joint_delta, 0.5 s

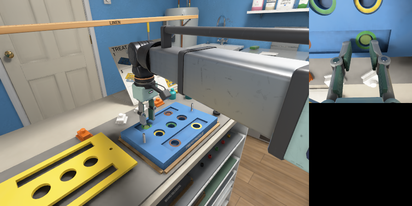R joints 15 89 154 105 0 -89 -16, 744 -189 62, 0 0 -100, -1 100 0, 30. Torso joints 668. Camera 355 143 387, 64 -61 -46, -71 -71 -4

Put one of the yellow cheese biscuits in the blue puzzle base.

R569521536538501479372505
